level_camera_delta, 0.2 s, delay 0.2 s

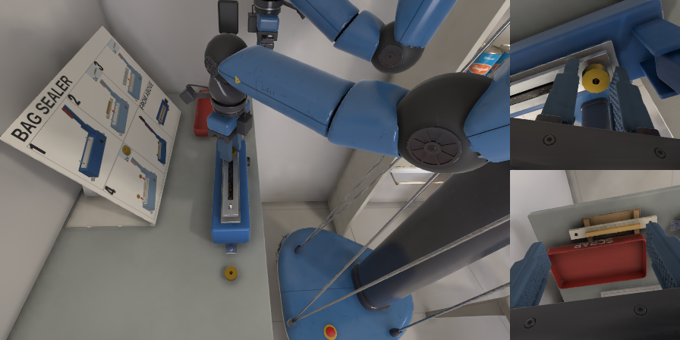R 39 318 673, -1 100 0, 6 0 -100, 94. L -35 414 418, 0 100 5, 44 -5 89, 32. Base. Camera 518, 4 76 65, 100 -5 0

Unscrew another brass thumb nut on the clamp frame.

L500499500500500500468 B500500500
